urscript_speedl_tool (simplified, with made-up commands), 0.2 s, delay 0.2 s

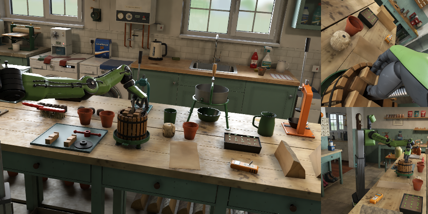R -73 588 1617, -3 99 -16, 98 0 -21, 28, tips 14 25 124, 22 69 125, 6 69 125, -10 43 55. Base. Camera 766, 2 33 95, 100 -7 0

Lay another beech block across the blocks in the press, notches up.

speedl(in_tool([-0.008, -0.003, -0.057, 0.00, 0.00, 0.00]), a=5)
rq_move(167)
set_thumb([0.000, 0.000, 0.000])
set_index([0.000, 0.000, 0.000])
set_middle([0.000, 0.000, 0.000])
set_ring([0.000, 0.007, 0.019])
set_base([0.000, 0.000, 0.00])
